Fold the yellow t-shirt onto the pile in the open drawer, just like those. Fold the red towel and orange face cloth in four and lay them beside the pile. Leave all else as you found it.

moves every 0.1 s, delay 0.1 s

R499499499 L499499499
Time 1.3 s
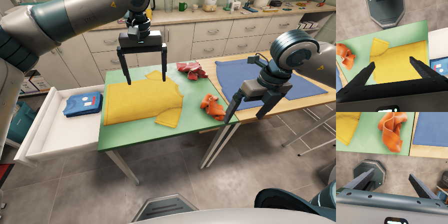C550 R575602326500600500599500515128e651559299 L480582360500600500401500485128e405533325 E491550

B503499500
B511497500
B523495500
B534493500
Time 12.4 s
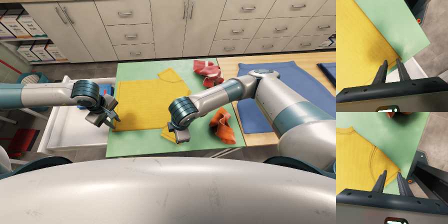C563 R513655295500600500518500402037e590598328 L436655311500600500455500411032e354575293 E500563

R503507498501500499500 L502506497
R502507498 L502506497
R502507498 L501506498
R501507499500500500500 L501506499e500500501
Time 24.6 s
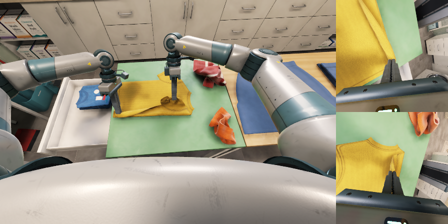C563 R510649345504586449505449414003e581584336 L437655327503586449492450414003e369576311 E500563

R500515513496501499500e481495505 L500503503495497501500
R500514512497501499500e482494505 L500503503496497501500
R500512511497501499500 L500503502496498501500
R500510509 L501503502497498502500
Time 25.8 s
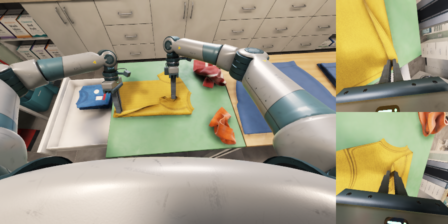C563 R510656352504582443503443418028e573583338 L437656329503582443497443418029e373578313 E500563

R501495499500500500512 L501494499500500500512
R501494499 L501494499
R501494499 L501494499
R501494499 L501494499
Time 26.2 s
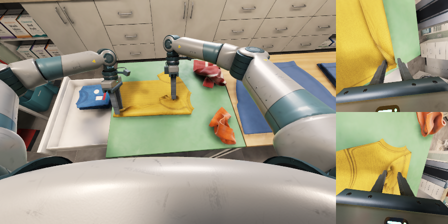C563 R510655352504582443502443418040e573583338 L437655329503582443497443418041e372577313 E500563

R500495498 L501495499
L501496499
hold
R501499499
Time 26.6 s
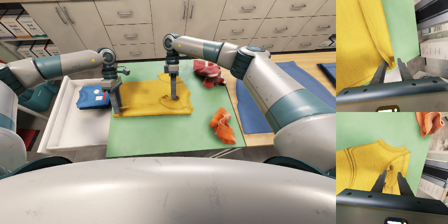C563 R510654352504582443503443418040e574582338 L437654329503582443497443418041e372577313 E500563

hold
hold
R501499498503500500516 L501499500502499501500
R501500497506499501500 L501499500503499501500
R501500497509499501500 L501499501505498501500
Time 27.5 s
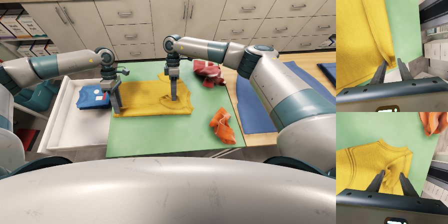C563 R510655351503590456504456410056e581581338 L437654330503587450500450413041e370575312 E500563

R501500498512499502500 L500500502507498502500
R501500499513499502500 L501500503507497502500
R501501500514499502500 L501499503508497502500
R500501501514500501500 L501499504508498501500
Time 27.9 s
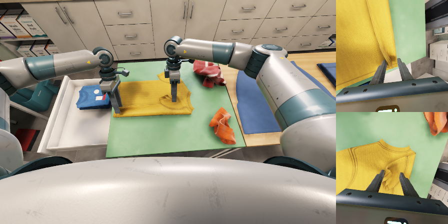C563 R510655351502595470506470405056e586579337 L437654331502591458504458410041e368574310 E500563

R501501502513500501500 L500500505509498501500
R501502502512500501500 L500501506510499501500
R501503502512500501500 L500501507511499501500
R501504502512500501500 L500501508512500501500
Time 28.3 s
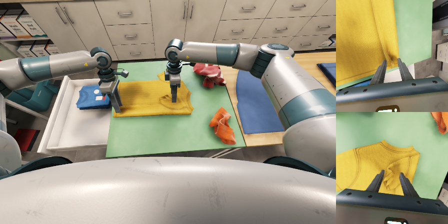C563 R510656352501599485506484401056e590579336 L436655333502595468506468405041e366573309 E500563

R500504503512500501500 L500501509512500501500
R500504503511500501500 L500501510512500501500
R500503504509500501500 L501501510511500501500
R500501506 L501500510510500501500
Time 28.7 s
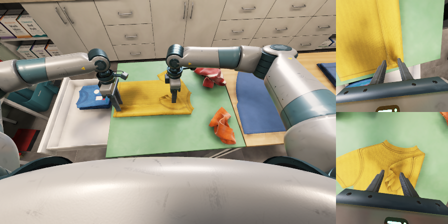C563 R510657353500600497506497400056e592579336 L436655337501598481506481402041e364573307 E500563

R500500510 L501500510510500500500
R500500514501500500500 L500500510509500500500
R500500517 L500500510509500500500
R500499518 L500500510509500501500
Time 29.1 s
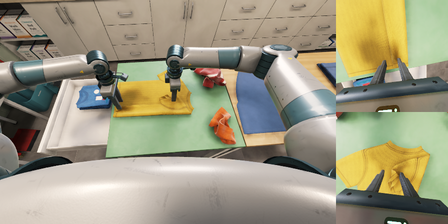C563 R509658357500600500506500400056e591579336 L436656340501600491506491401041e363573305 E500563

R500499519 L500499510509500501500
R500499518 L500499510
R500499518 L500499511504500500500
R500499517 L500499511
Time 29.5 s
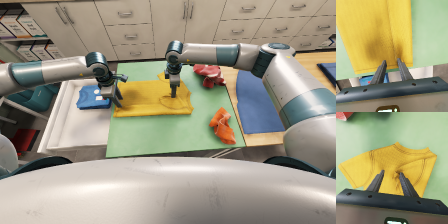C563 R509658364500600499506499400056e589578337 L436656344500600499506499400041e362573305 E500563

R500499517 L500499512
R499498516 L500499512
R499498516 L501498512
R499498515 L500498513e506496508
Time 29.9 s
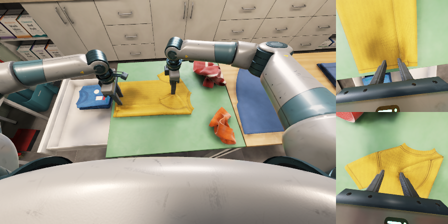C563 R509658369500600499506499400056e587577338 L436656348500600500506500400041e363573306 E500563

R500498515 L500498513
R500496514 L500497512
R500495513 L500496512
R500492512 L500494511
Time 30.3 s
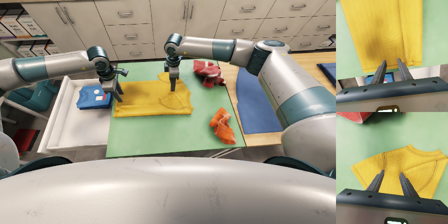C563 R508657374500600499506499400056e584576338 L435655352500600500506500400041e365572308 E500563

R500490512 L500492511
R500487512 L500490511
R500486511 L500488511
R500485510 L500488511
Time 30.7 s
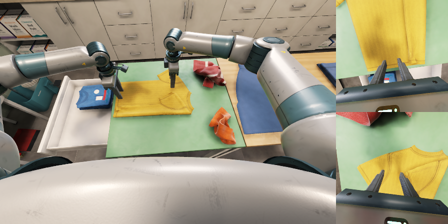C563 R508654379500600500506500400056e583574339 L435653356500600500506500400041e366570309 E500563

R500485509 L500488510
R501489506 L501491506
hold
hold
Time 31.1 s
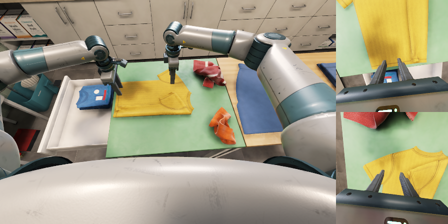C563 R508650381500600500506500400056e582572340 L435650359500600500506500400041e366569310 E500563

R501498499
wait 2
R500499503500500500478 L499499502500498500490
R499499508500501500500 L498499505500496500500
R498500514500502500500 L497499509500493500500
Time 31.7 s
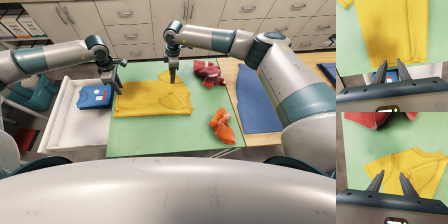C563 R508650382500600500506500400034e581572340 L435650360500600500507500400031e366569311 E500563

R498500517500503500500 L497500511500491501500
R497501520501504500500 L496501513500489501500
R498501522501504500500 L496501514500487500500
R498502523501504500500 L496501515500486500500
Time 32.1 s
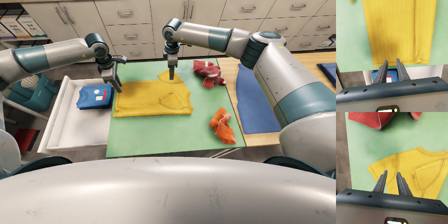C563 R507650388500600499502499400034e577572341 L433650364500600500517500402031e368569312 E500563

R498502523501504500500 L497502516500486500500
R498503522501505500500 L497503518500485500500
R499505521501505501500 L498505518500485501500
R500507520 L499506517501486501500
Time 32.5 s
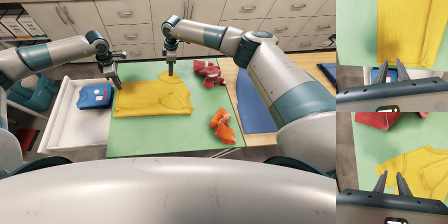C563 R506651396500600500497500400034e570572342 L432651369500600499533499406031e370570314 E500563

R500509517500502500500 L500507516501487501500
R501511515 L500510515501488500500
R501512512 L501512513500488500500
R501512509501500500500 L501514511500490500500
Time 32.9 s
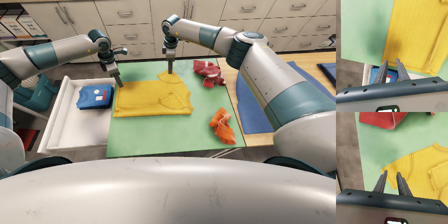C563 R506655402500600499495499400034e564573342 L431655375500600499547500412031e373573316 E500563

R501511507 L501512509501492500500
L501508505501495500500
R502503501
hold
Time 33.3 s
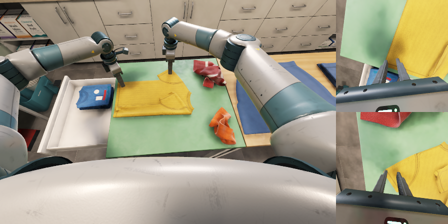C563 R506659404500600500495500400034e562574341 L432659378500600499555499416031e375575316 E500563

hold
hold
hold
R500501498 L500502499
R500504497 L499504498
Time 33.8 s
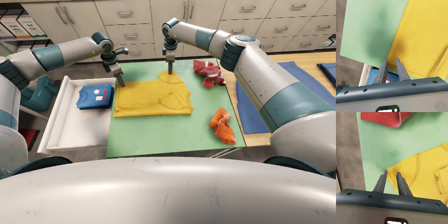C563 R506659404500600500495500400034e562575341 L432659378500600500555500417031e375575316 E500563

R500507497 L499507498
R500508497 L500507499
R500506498 L500507499
R500505498 L501506499
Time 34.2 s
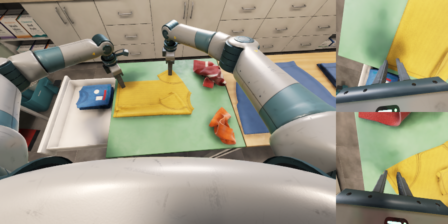C563 R506661404500600500495500400034e561576341 L431661378500600500555500417031e375576317 E500563

R501504497 L501505498
R500504496500500500494 L502504497500500500495
R501503495 L502503496
R501503494499500500495 L502503496500500500495
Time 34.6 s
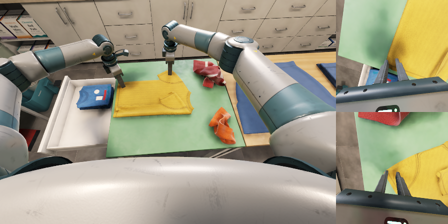C563 R505661404500600501495501400028e561576341 L431661378500600500555500417025e375576317 E500563

R501503494 L503503495
R501503494499501500496 L503503495500500500496
R501503493 L503502495
R501502493500500500494 L503502495499500500496
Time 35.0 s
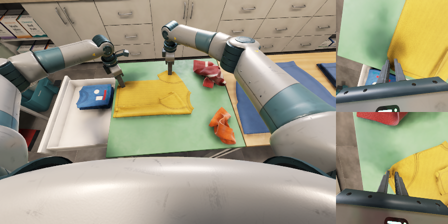C563 R505661403500600500494500400019e562576341 L432661377500600500555500417017e375576316 E500563

R501502493 L503502495
R501503494500500500496 L503503495499500500496
R501503494 L503503495
R501502494499500500497 L503502495500500500497
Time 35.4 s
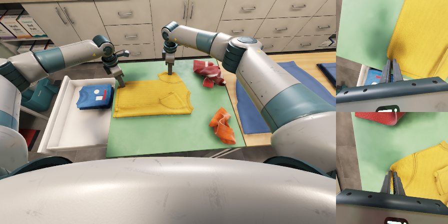C563 R505661401500600501494501400009e564576341 L432661376500600500555500417008e375576316 E500563

R501503494499500500500 L503502495
L503503496
hold
hold
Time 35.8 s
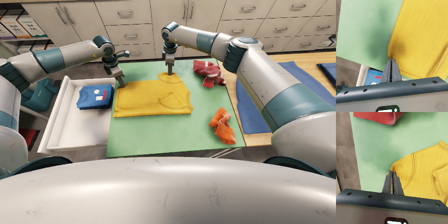C563 R505661401500600501494501400004e565576341 L433661376500600500555500417004e375576316 E500563

R501502497 L502502497500500500490
hold
R501503497 L501503497
hold
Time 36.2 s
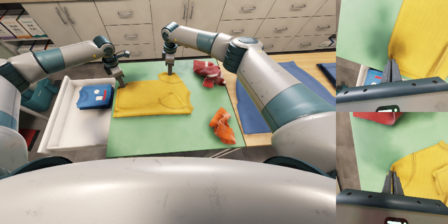C563 R505661401500600501494501400004e565576341 L433661376500600500555500417003e374576316 E500563

hold
hold
L501502498
hold
L501503498
hold
R501502498
hold
R501503498
L501502498
hold
L501503498
hold
hold
hold
L501502498
hold
L501503498
hold
R501502498
hold
R501503498
L501502498
hold
hold
L501503498
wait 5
L501502498
hold
L501503498
hold
R501502498
hold
R501503498
L501502498
hold
hold
L501503498
hold
hold
R501502498
hold
hold
R501499495501500500500 L501501497500501500500
R502496492 L501500496501501500500
